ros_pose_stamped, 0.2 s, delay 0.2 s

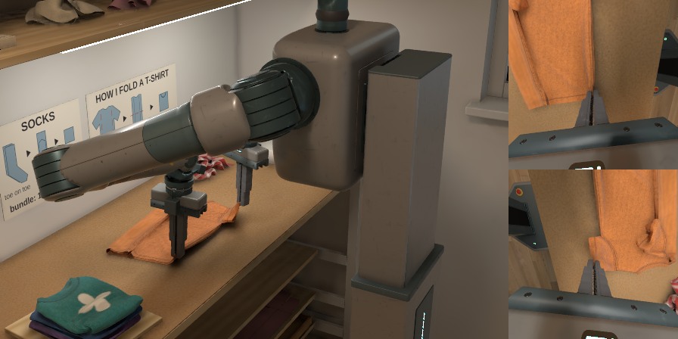R 402 -229 72, 7 -1 -100, 96 -25 7, 4. L 429 41 33, 7 1 -100, -99 -14 -7, 4. Base. Camera -535 1322 892, 47 -80 -37, -87 -50 -1
right_pose: {position: {x: 0.4023, y: -0.2286, z: 0.0722}, orientation: {x: 0.791, y: 0.610, z: 0.025, w: 0.023}}
right_gripper: {position: 0.0039}
left_pose: {position: {x: 0.4294, y: 0.0405, z: 0.0332}, orientation: {x: -0.754, y: 0.655, z: -0.025, w: 0.026}}
left_gripper: {position: 0.0041}
base: {forward: 0.0000, left: 0.0000, turn_left: 0.000}

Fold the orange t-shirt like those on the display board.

right_pose: {position: {x: 0.4451, y: -0.2247, z: 0.1017}, orientation: {x: 0.731, y: 0.682, z: 0.002, w: 0.001}}
right_gripper: {position: 0.0063}
left_pose: {position: {x: 0.4439, y: 0.0424, z: 0.0437}, orientation: {x: -0.755, y: 0.656, z: 0.007, w: -0.008}}
left_gripper: {position: 0.0064}
base: {forward: -0.0001, left: 0.0000, turn_left: 0.000}
